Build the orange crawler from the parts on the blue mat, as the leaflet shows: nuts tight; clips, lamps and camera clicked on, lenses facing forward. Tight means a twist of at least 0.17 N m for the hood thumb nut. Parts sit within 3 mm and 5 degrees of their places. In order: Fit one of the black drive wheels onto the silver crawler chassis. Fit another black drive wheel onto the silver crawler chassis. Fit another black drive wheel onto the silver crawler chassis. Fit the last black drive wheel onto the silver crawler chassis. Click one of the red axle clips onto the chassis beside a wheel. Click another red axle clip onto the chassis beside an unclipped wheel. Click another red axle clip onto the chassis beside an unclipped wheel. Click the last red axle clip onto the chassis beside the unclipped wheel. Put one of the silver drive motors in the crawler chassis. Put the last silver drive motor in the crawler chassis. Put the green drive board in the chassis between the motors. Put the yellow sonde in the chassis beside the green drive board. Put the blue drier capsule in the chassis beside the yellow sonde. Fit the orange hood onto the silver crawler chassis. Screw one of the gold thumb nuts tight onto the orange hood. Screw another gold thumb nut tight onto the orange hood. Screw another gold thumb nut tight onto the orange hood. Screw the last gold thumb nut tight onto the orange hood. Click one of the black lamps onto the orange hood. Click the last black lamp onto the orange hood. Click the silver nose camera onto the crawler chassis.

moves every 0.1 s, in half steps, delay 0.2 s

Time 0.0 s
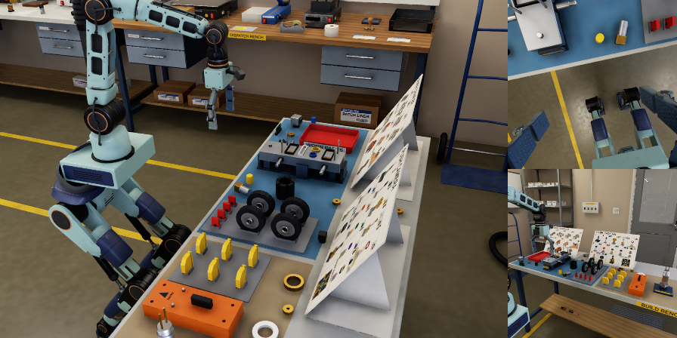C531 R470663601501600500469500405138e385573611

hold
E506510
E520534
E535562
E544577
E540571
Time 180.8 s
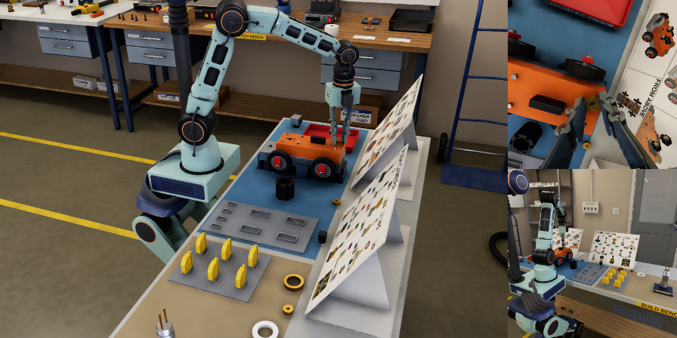C531 R565678594500600500600500498023e483578588

R503500501500618500500
R503500501500618500500
R503500501500616500500
R503500501500618500500
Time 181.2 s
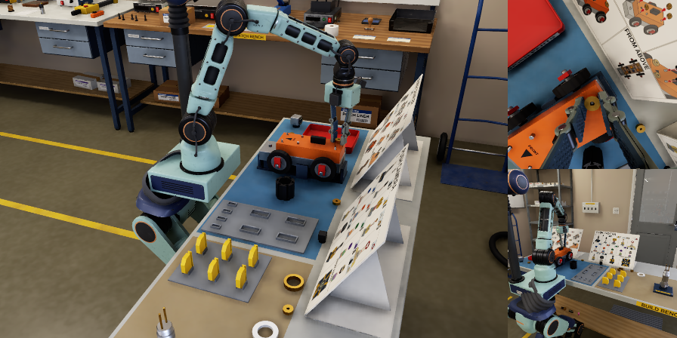C531 R565678594500600500570500428023e483578589

R503500501500618500500
R503500501500616500500
R503500501500618500500
R503500501498618501500
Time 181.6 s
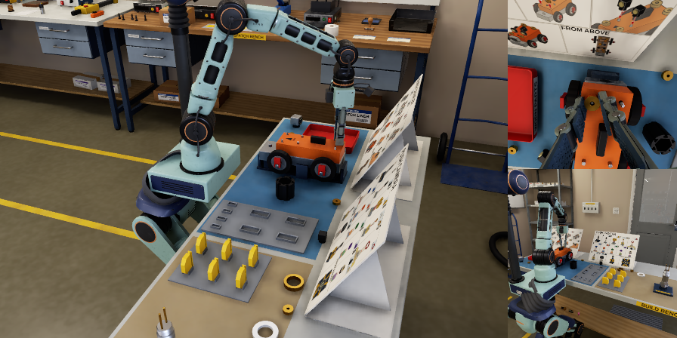C531 R565678594500600500479500402023e483578592

R503500501498616501500
R503500501500620500500
R503500501499618498500
R503502501498616501500
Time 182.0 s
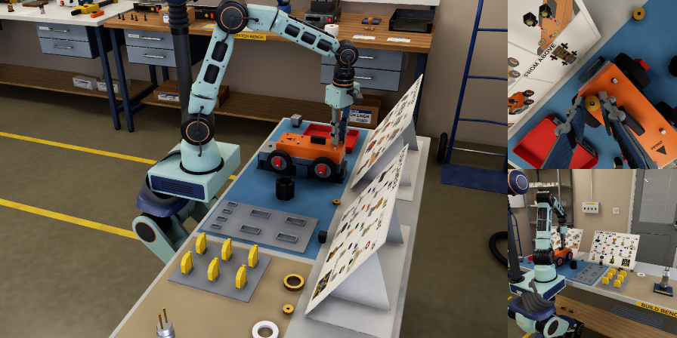C531 R565678594500600500416500445023e483578594

R503502501500616500500
R501502502500618500500
R501502502500618500500
R501502502498616501500
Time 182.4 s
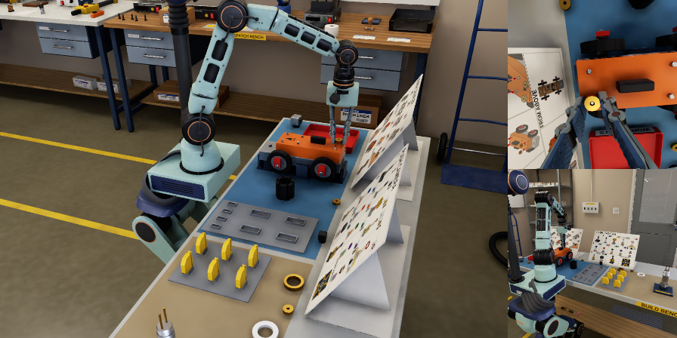C531 R566678594500600500409500541023e483578596

R501502502498616501500e501502519
R501502502500610500500
R501502502500570500500
R501502502500526500500
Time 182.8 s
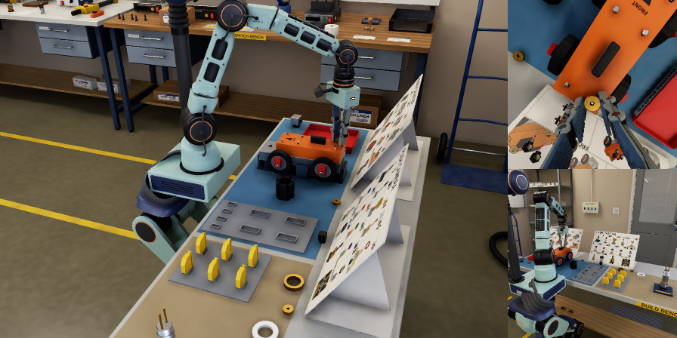C531 R566678594500600500472500596023e483578599

hold
hold
R501502502500500500510
R501502502500500500508
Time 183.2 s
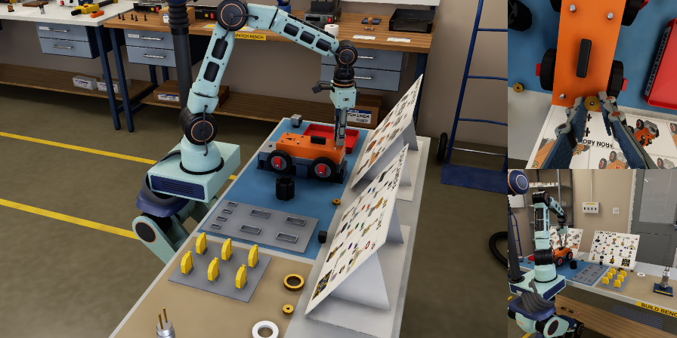C531 R566678594500600500493500600023e483578600

hold
hold
R499502498500492500500
R499500498500458500500
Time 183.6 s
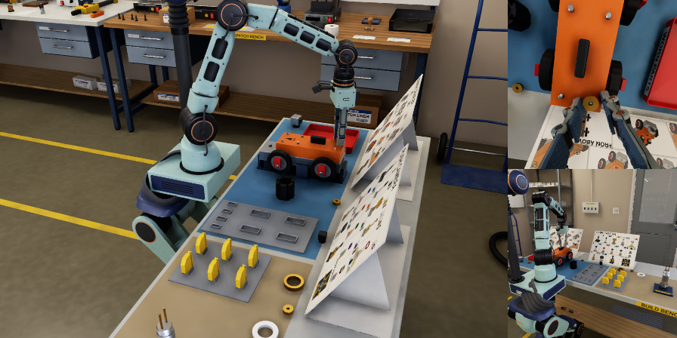C531 R566678594500600500493500600031e483578600

R500500500500420500500
R500500500500404500500
R500500500500402500500
R500500500500400500500
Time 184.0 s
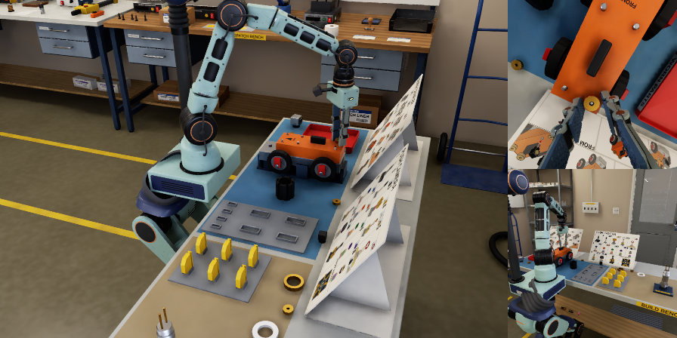C531 R566678594501600500447501585031e483578598

R500500500500400500500
R500500500501400502500
R500500500501408502500
R500502500502444499500
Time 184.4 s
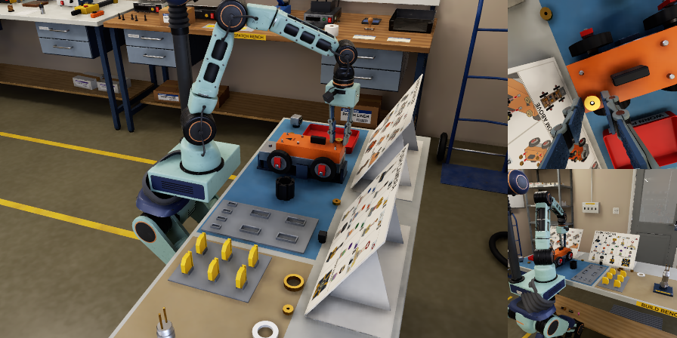C531 R566678594501600500406501534031e483578597

R500500500502480499500
hold
R500502500500500500469
hold
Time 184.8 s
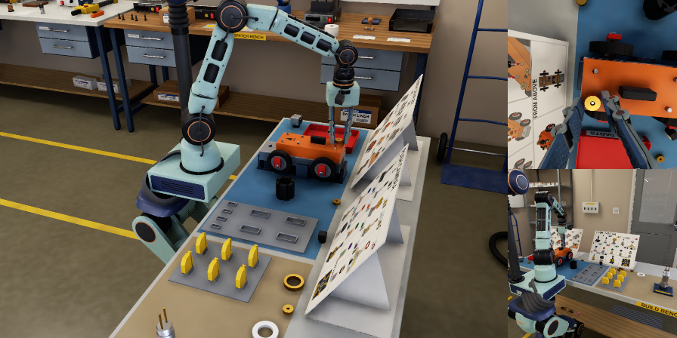C531 R566678594500600500400500500031e483578595

hold
hold
hold
hold
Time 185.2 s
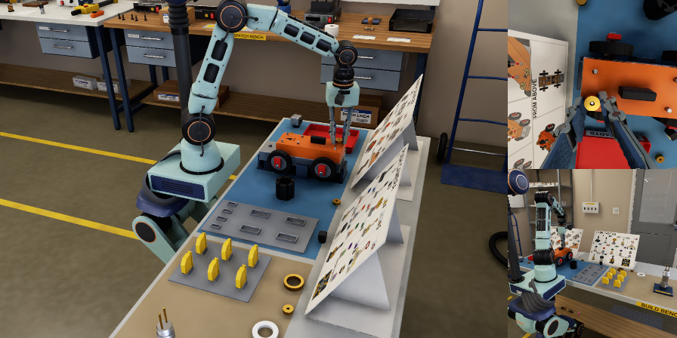C531 R565678594500600500400500500023e483578595

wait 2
R502500499500544500500
R502500499498588501500
R502500499498606501500
R500500500500600500500
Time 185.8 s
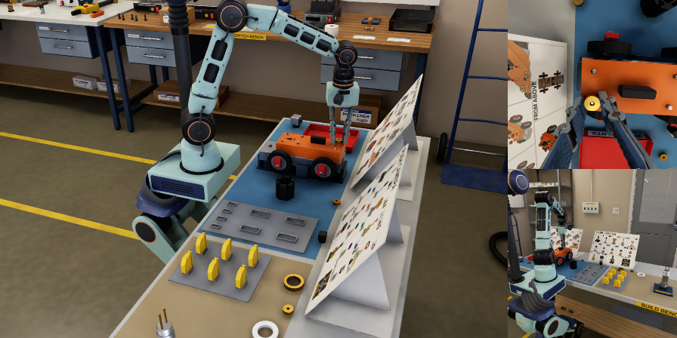C531 R566678594500600500401500513023e483578596

R500500500500564500500
hold
hold
hold
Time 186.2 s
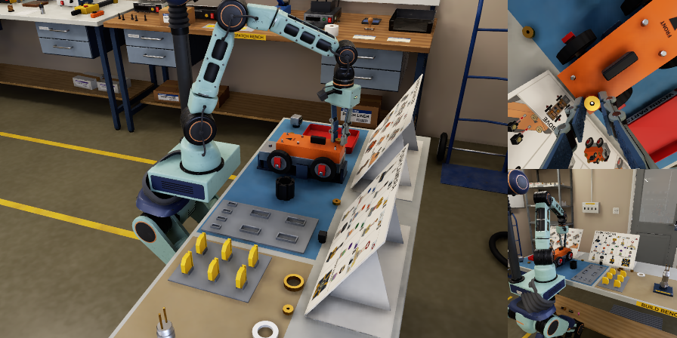C531 R566678594500600500429500570024e483578597

R500500500500522500500
R500500500500540500500
R500500500500532500500
hold
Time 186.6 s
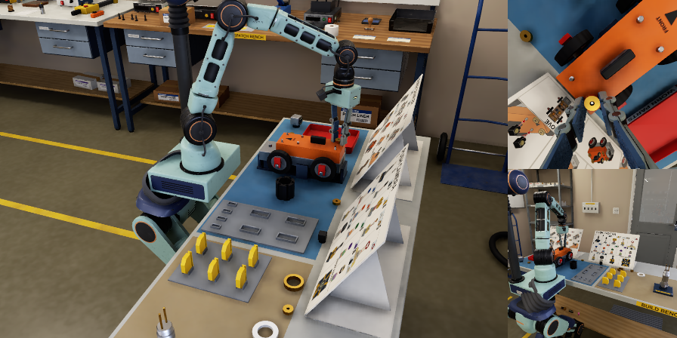C531 R566678594501600500438500578024e483578598

hold
R500500500500528500500
R498500501500554500500
R498500501500542500500
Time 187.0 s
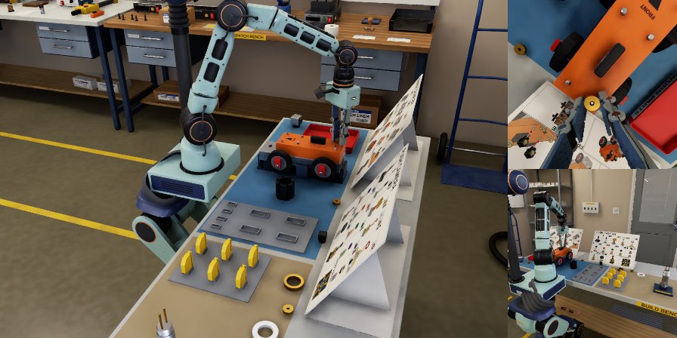C531 R566678594501600500445500584023e483578598

hold
hold
R501500502501502502510
R501500502501502502507
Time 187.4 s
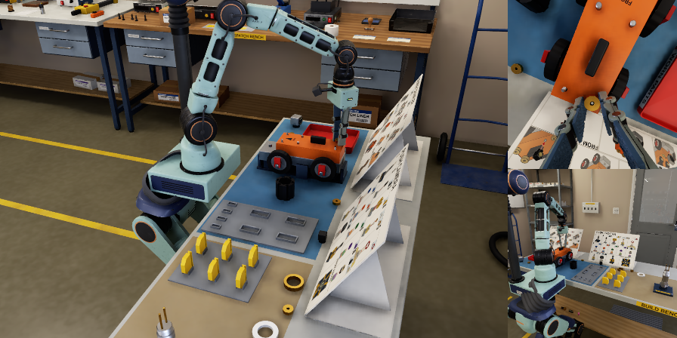C531 R566678594501600500468500595023e483578599

R500500500500500500500
hold
hold
hold
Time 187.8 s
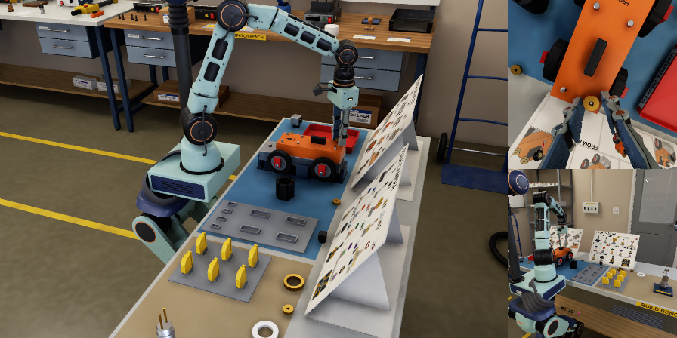C531 R566678594500600500469500595031e483578599

R499470496500498500500
R494442485500492500500
R483448451500474500500
R471472417500454500503
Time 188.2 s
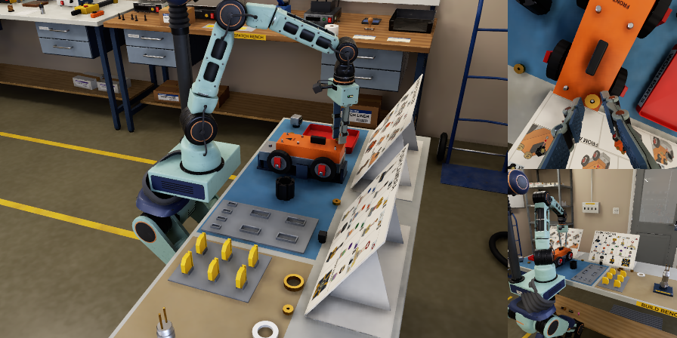C531 R565672593501600500466500594031e480577598

R467498399501444502500
R465512396500442500503
R466520397500442500500
R464520398500442500500
